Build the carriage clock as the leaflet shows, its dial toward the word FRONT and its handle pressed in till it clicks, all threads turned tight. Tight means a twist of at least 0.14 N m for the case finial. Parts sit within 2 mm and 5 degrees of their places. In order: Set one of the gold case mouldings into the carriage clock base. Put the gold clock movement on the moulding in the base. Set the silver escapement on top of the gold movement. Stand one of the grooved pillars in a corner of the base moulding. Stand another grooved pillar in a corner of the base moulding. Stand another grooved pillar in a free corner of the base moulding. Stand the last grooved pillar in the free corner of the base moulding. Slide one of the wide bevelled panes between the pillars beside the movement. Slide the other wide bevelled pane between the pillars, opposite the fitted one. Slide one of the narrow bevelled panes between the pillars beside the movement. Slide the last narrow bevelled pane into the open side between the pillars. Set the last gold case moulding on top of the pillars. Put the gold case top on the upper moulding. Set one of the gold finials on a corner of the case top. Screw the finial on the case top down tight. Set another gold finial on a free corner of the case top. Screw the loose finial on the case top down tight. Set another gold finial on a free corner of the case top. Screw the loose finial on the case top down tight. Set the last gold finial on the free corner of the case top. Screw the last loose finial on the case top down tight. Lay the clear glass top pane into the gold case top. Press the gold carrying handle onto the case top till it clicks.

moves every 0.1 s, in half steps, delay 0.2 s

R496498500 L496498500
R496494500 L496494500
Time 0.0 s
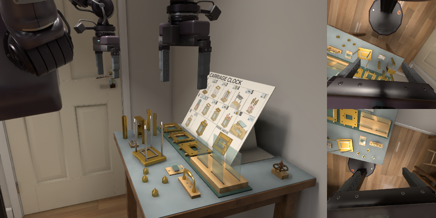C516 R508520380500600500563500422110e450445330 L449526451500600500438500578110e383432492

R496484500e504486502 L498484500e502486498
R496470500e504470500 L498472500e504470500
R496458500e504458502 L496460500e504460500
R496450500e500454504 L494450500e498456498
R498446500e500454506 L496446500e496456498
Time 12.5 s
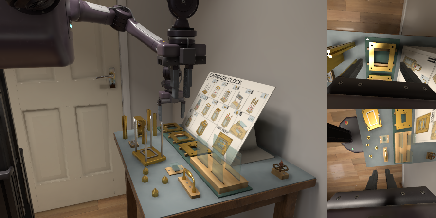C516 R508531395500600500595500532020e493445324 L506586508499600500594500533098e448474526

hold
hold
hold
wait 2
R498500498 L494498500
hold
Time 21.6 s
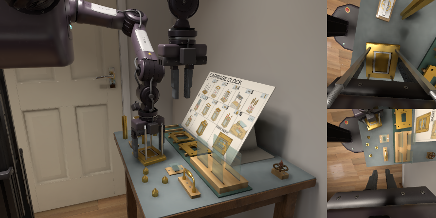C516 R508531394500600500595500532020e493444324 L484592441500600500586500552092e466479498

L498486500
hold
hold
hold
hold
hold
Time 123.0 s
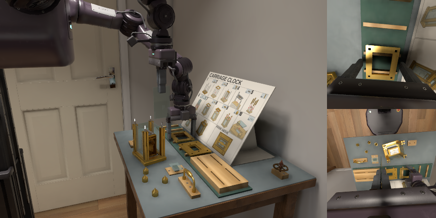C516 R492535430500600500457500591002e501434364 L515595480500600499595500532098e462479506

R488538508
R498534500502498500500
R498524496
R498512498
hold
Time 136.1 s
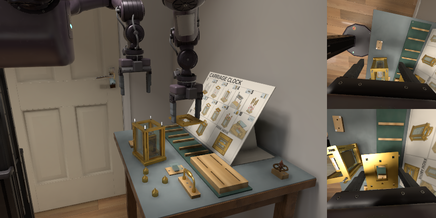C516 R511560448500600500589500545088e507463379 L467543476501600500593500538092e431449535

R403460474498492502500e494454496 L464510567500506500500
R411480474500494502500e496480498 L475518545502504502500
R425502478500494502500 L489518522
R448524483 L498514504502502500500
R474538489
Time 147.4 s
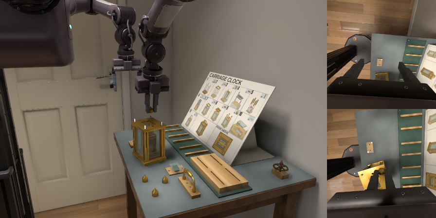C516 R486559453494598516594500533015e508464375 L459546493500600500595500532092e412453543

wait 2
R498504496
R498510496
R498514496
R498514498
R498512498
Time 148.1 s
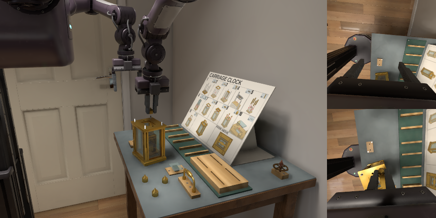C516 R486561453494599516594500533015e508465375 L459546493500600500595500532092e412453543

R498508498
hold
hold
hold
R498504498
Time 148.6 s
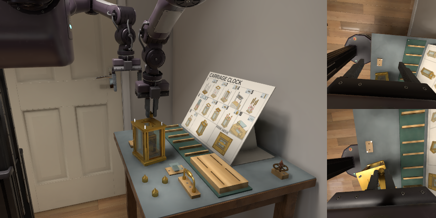C516 R485563453494599516594500533015e508466375 L459546493500600500595500532092e412453543

R498506498
R498504496
hold
hold
R498500496500500500511
hold
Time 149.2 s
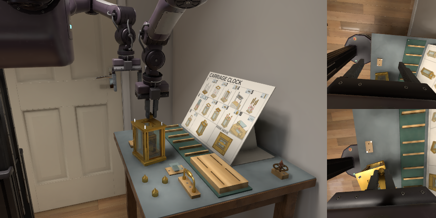C516 R485564453494598516594500533015e508467375 L459546493500600500595500532092e412453543

hold
hold
hold
R500498498
R500500500498500498500
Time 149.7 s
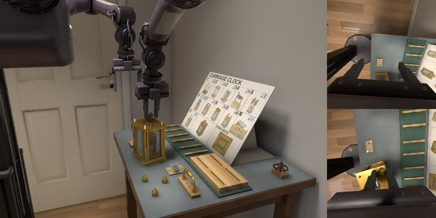C516 R485564453494599516594500533026e508467375 L459546493500600500595500532092e412453543

R498500500490500496500
R498500502484500494500
R496500504482502494500
R496500502484502494500
R498500498488500496500
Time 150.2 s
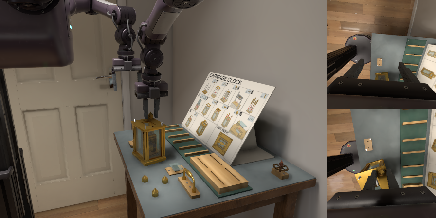C516 R485564454499600505595500532026e506466384 L459546493500600500595500532092e412453543

R500500496492500498500
hold
hold
hold
hold
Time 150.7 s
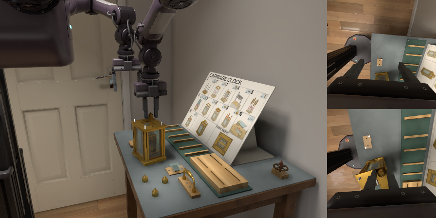C516 R485564454500600500595500532026e504466389 L459546493500600500595500532092e412453543

R498500498500498500474
R498502498500500500500
R498502498500506500500
R498500496502516500500
R498498496502536500500e502504496
R500498496500560500500
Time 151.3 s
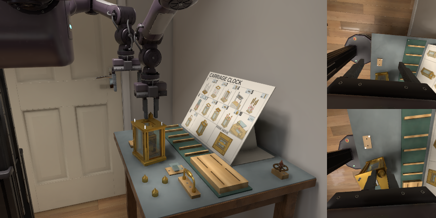C516 R485565454500600500596500529017e504467389 L459546493500600500595500532092e412453543

R500498496500586500500e502512502
R500498496500606500500e500504502
R500498496500614500500
R500498496500608500500
R500498496500568500500
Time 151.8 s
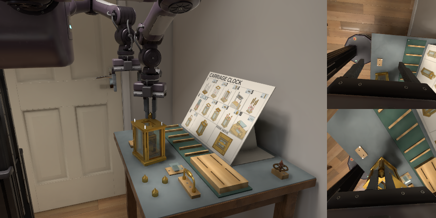C516 R485565454500600500590500457015e505469388 L459546493500600500595500532092e412453543

R500498496500524500500
hold
hold
R500498496500494500510
R500498496500484500508
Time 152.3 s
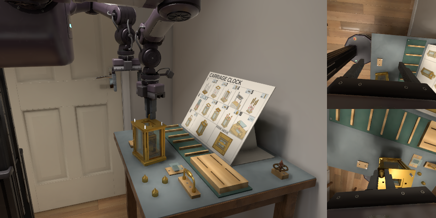C516 R485565454500600500565500424015e505472387 L459546493500600500595500532092e412453543

R500498496500462500500e498486512
R500498496500438500500
R500498496500412500500
R498498498500392500500e498466514
R496498500500382498500
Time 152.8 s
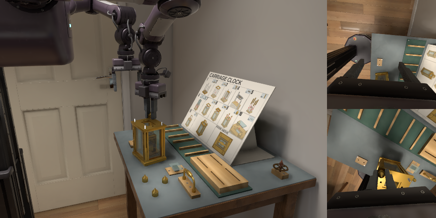C516 R485565454500600500588500452024e505469388 L459546493500600500595500532092e412453543

R496496498500380498500
R498496498500382500500e492462516
R498498496500382500500
R498498496500382500500
R498498498500382500500e488466518
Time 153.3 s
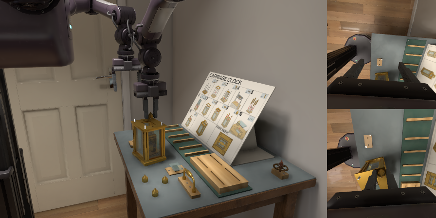C516 R485565454500600500575500566023e503458392 L459546493500600500595500532092e412453543

R498498498500382500500
R498498498500382500500e484460518
R498498498502382500500
R500498498500382500500e477462521
R498498496500382500500
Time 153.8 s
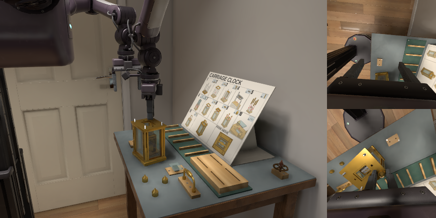C516 R485565454500600500473500596023e498448397 L459547493500600500595500532092e412453543

R498498496500382500500e488482512
R498498498500382500500e500500502
R500498498500382500500e502504500
R500498498500382500500e502502498
R500498496500382500500e498498502
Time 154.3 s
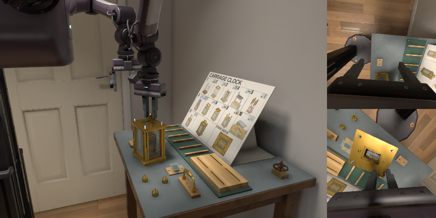C516 R485564454500600500404500529023e496443399 L459546493500600500595500532092e412453543

R498498498500382500500e498500504
R498498498500382500500e502504500
R498498498500382502500e502504500
R500498496500382502500e500502500
R500498496502382500500e498500502
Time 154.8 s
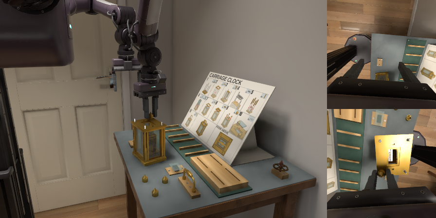C516 R485564454500600500441500419023e495443399 L459546493500600500595500532092e412453543

R498498498502390500500
R498498498500430500500
hold
hold
hold
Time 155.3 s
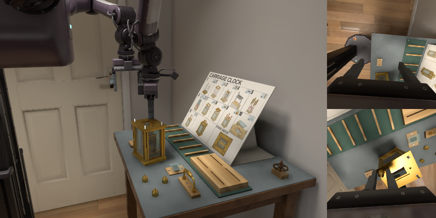C516 R485564454500600500512500401023e494441401 L459546493500600500595500532092e412453543

R498500496500506500476
R498500496500516500500
R498498498500538500500
R498498498500560500500
R498498496500586500500
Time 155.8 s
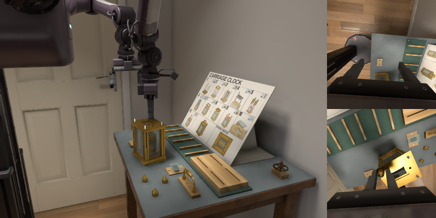C516 R485564454500600500503500400016e495442400 L459546493500600500595500532092e412453543

R498498496500606500500
R498498496500614500500
R498498496500616500500
R498498496500616500500
R498498496500616500500
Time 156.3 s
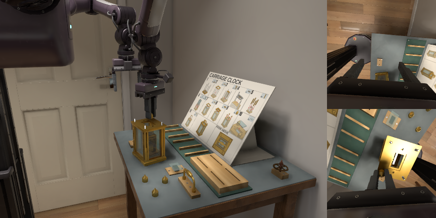C516 R485564454500600500423500436015e500451394 L459546493500600500595500532092e412453543

R498498496500616500500
R498498496500616500500
R500498496498614500500
R500498496498616500500
R500498496500616500500e504530494 Le502502500
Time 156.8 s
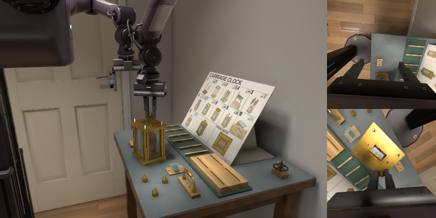C516 R485564454500600500408500539015e504462390 L459546493500600500595500532092e412453543

R500498496500616500500
R500498496500616500500e502514500
R500498496500616500500e500504502
R500498496498614500500e498496506
R500498496500614500500e500502506
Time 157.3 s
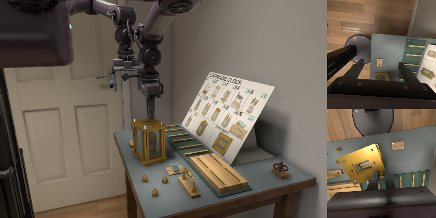C516 R485564454500600500494500600015e505468388 L459547493500600500595500532092e412453543

R500498496500616500500e500500504
R500498496500616500500e500498506
R500498496500616500500e500496506
R500498496500614500500e500500506
R500498496500614500500e500502504
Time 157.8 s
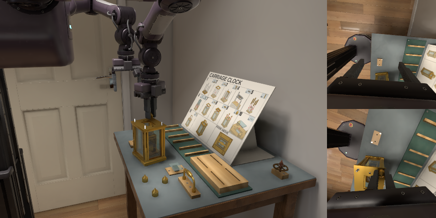C516 R485564454500600500586500551015e504468388 L459547493500600500595500532092e412453543

R500498496500616500500e500496506
R500498496500616500500e498498504 Le502502500
R498498496500608500500
R498498496500568500500
hold
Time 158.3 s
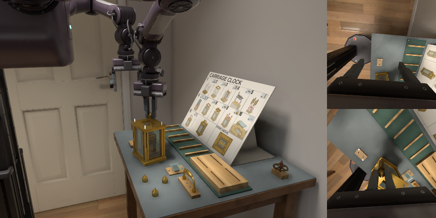C516 R485564454500600500580500440015e504469388 L459547493500600500595500532092e412454543

hold
hold
R498498496500494500510
R498498496500484500509
R498498496500462500500e498482506
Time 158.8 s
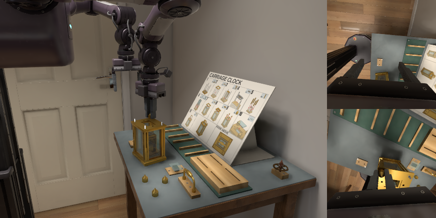C516 R485564454500600500574500433015e505470388 L459546493500600500595500532092e412454543

R498498496500438500500
R498498498500410500500
R498500498500392500500
R498498498500386500500e494464514
R498498498500384500500
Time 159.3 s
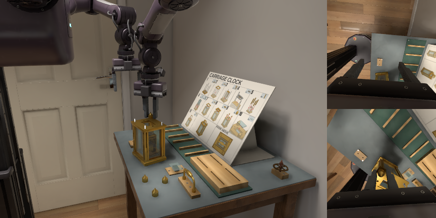C516 R485564454500600500600500494024e504465389 L459546493500600500595500532092e412453543

R498498498500384500500
R498498498500384500500e488464520
R498498496500384500500
R498498496500384500500e486462518
R498498498500384500500
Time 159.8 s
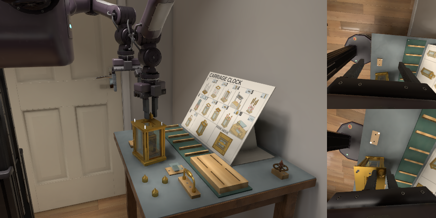C516 R485564454500600500551500586024e501454394 L459546493500600500595500532092e412454543

R500498498502384500500e482462518
R500498496500384500500
R498498496500384500500e484476516
R498498498500384500500e492490510
R500498498500384500500e498498504
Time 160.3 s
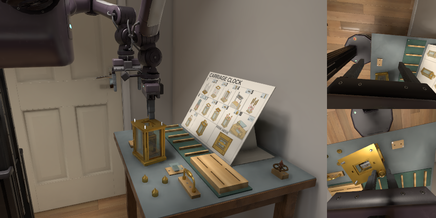C516 R485564454500600500446500584024e496445398 L459546493500600500595500532092e412454543

R500500498502384500500e502504500
R498500496502384500500e502506498
R498498496500384500500e498500502
R498498498500384500500e498502504
R498498498500384500500e504506498
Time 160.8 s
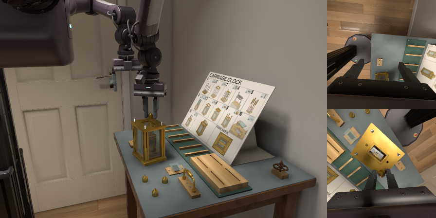C516 R485564454500600500400500501024e496444399 L459547493500600500595500532092e412454543

R498498498500384500500e502504500
R500500498500384500500e496496506
R500500498500382500500e498500504
R498498498500382500500
R498498496500392500500
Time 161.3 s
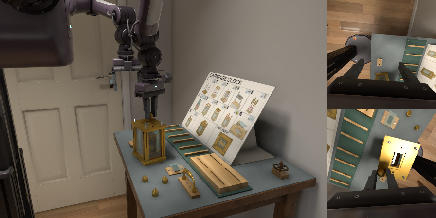C516 R485564454500600500454500411024e496444399 L459546493500600500595500532092e412454543

R498498496500434500500
R498498498500476500500
hold
hold
R498500496500508500476
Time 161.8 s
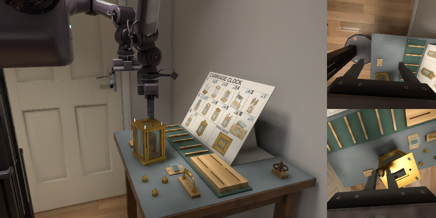C516 R485564454500600500516500401024e493440401 L459546493500600500595500532092e412454543

R498500496500516500500
R498498498500536500500
R498498498500562500500
R498498498500588500500
R500500496500606500500
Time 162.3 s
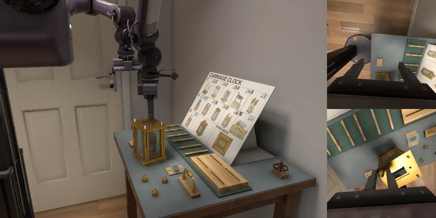C516 R485564454500600499495499400023e495443400 L459546493500600500595500532092e412454543

R498500496500614500500
R498500496500616500500
R498500496500616500500
R498500496500616500500
R498500496500616500500
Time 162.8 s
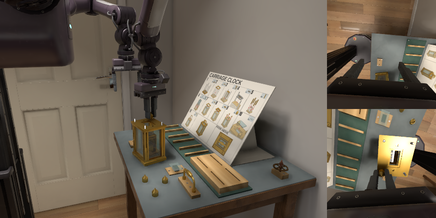C516 R485564454500600500412500452016e501453394 L459546493500600500595500532092e412454543

R498500496500616500500
R498500496500616500500e508532488
R500500496500616500500
R500500496500616500500
R500500496500616500500
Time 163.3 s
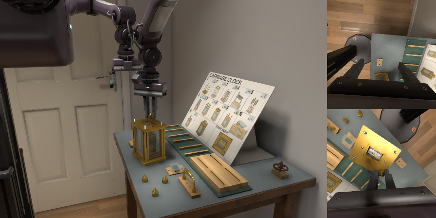C516 R485564454500600500418500557016e504463390 L459546493500600500595500532092e412454543

R500500496500616500500e502522498
R500500496500616500500e500506502
R500500496500616500500e500500506
R500500496500616500500e500502506
R500500496500616500500e500498506
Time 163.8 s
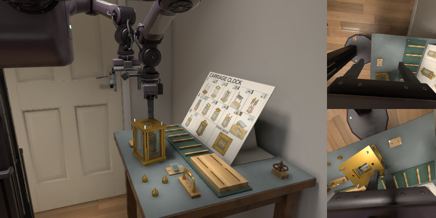C516 R485564454500600500524500597016e504468388 L459546493500600500595500532092e412454543

R500500496500616500500e500504504
R500500496500616500500e498498504 Le504494498
R500500496500616500500e500502504
R500500496500616500500e498496504 Le502504500
R500500496500616502500e500504502
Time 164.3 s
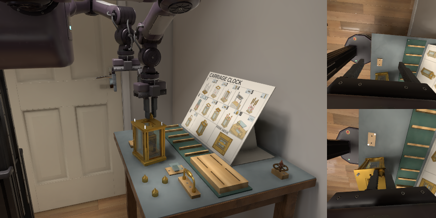C516 R485564454501600500597499522016e504468388 L459546493500600500595500532092e412453543

R500500496500616502500e500500502
R500500496500608500500e500504504
R500500496500568500500 Le502494498
hold
hold
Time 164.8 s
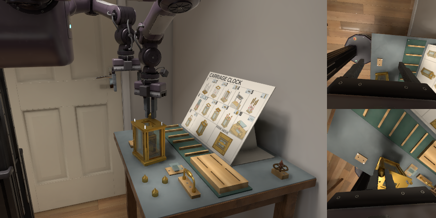C516 R485564454500600500577500436016e505469388 L459547493500600500595500532092e412454543

hold
R500500496500494500510
R500500496500484500508
R500500496500462500500
R500500496500436500500
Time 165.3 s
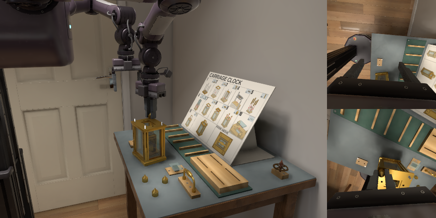C516 R485564454500600500577500436016e504468388 L459546493500600500595500532092e412453543

R500500496500410500500
R496498498500392500500e494466516
R496498498500384500500
R496496500502384500500
R498498500502384500500e490460516
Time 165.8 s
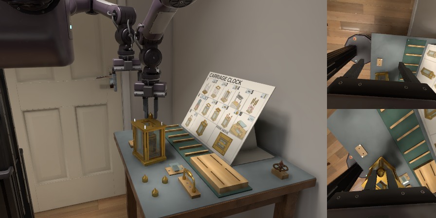C516 R485565453500600499599500516024e503462391 L459547493500600500595500532092e412453543

R500498498502384500500
R500498496500384500500
R498498496500384500500
R498498498502384500500e481462522
R498498498502384500500
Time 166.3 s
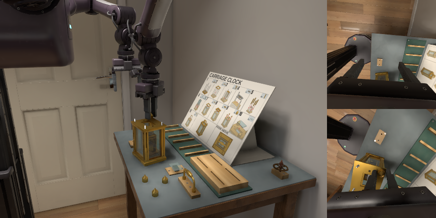C516 R485565454500600500541500591024e500452395 L459546493500600500595500532092e412453543

R498498498500384498500
R498500496500384500500e488484514
R498498496500384500500e498498502
R500498496502384500500e500500500
R500500498502384500500e500502502
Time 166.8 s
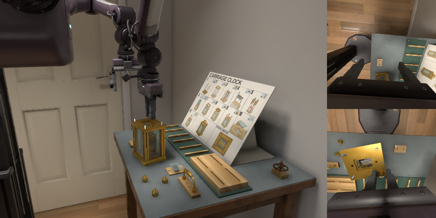C516 R485565454500600499437500577024e496445398 L459546493500600500595500532092e412453543

R498500498500384500500e500504502
R496498498500384500500e502508500
R498498498500384500500e500500500
R500498498500384500500e498500504
R500498498500384500500e500502502
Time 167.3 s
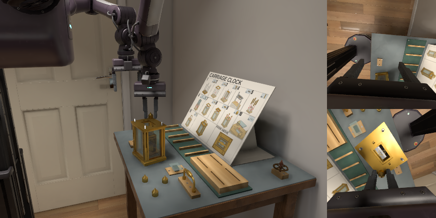C516 R485565454500600500405500468024e496445398 L459546493500600500595500532092e412453543

R498498498500384500500e502504500
R498500496500384500500e498500504
R498500496500384500500e496498506
R498498498500392500500
R498498498500432500500
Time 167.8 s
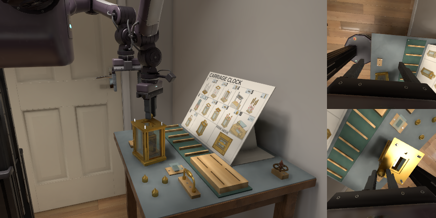C516 R485565454500600500474500403024e496444399 L459546493500600500595500532092e412453543

R498498498500476500500
hold
hold
R500500496500506500476
R500500496500516500500
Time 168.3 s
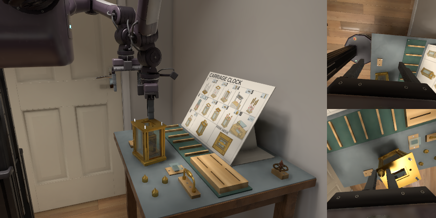C516 R485564454500600500516500401024e494442400 L459546493500600500595500532092e412453543

R498498498502538500500
R498498498502562500500
R498498496500586500500
R500500496500606500500
R500500496500614500500
